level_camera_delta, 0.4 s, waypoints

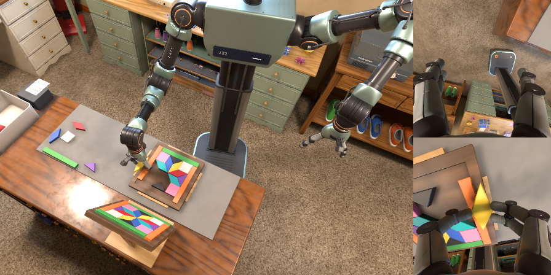R -234 1117 558, 0 100 1, -79 0 61, 28, tips 0 -25 130, 12 21 131, -12 21 131. L 485 858 514, 0 100 0, -98 0 18, 126, tips 0 75 145, 12 -74 147, -12 -74 147. Base. Camera 2084, 5 84 54, 100 -6 0

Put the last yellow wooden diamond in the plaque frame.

R578508449499519500485t500504498i500498499m500498499 L501500500 B500500500
